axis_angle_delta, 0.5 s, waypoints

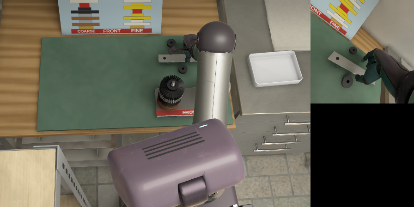R 618 -98 67, 0 0 -100, 100 -8 0, 30, tips 15 16 124, 15 78 125, 6 44 75, -10 40 67, -21 39 60. Base. Camera -134 249 1411, 37 -13 -92, -15 -99 8

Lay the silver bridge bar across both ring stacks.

position: 0.0 0.1 -3.4; rotation: 0.14 0.99 0.04 0.2; gripper: 3.0; thumb: 0.0 0.0 0.0; index: 0.0 0.0 0.0; middle: 0.0 0.0 0.0; ring: 0.0 0.0 0.0; little: 0.0 0.0 0.0
base: 0.0 0.0 0.0
